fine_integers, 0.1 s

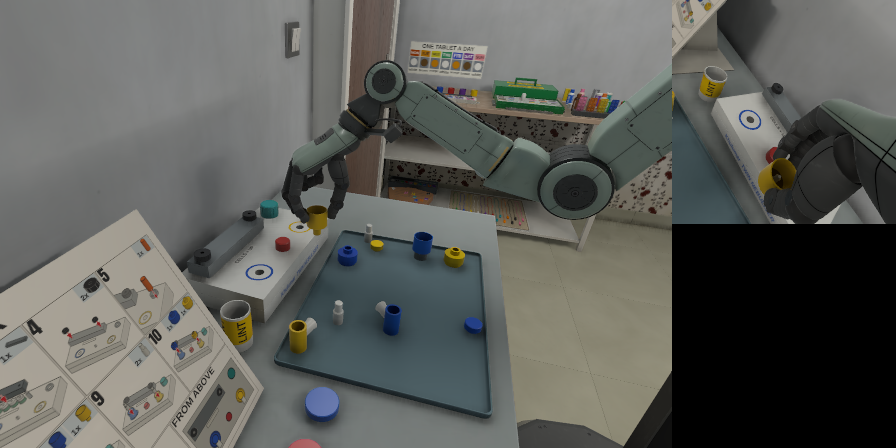R 696 -104 935, -1 1 -100, 96 30 -1, 32, tips 20 29 148, 30 81 150, 8 80 150, -14 51 68. Base. Camera 581 572 1291, 10 -87 -49, -99 -13 4
69634,-10370,93544,-18574,-25202,-19,3243,1991,2888,14819,3036,8080,14961,755,8000,14998,-1360,5145,6759,0,0,0

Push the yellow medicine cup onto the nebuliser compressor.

72620,-14709,93320,-18338,-25503,-23,1798,2004,3814,14626,3018,7751,14892,785,7467,14817,-1356,5080,6755,0,0,-2
